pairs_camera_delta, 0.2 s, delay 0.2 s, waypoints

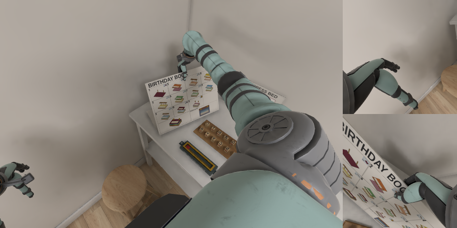R 67 -184 800, 18 86 47, -44 -36 82, 0, tips 12 40 103, 17 50 105, 4 50 105. L -440 204 467, -1 65 76, 64 58 -50, 81, tips 13 10 103, 18 -89 104, 3 -90 105. Base. Head -40 49. Camera 1531, 1 -65 -76

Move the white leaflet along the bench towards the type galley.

R: position x=-8 y=-6 z=+14 rotation rx=+0.2 ry=+0.3 rz=+0.4 thumb thumb_x=+1 thumb_y=+8 thumb_z=-4 index index_x=+0 index_y=-5 index_z=-2 middle middle_x=+0 middle_y=-3 middle_z=-1 | L: position x=+0 y=+0 z=+0 rotation rx=+0.1 ry=+0.0 rz=+0.0 | base forward=+0 left=+0 turn_left=+0.0 | head pan=+0.7 tilt=+0.1
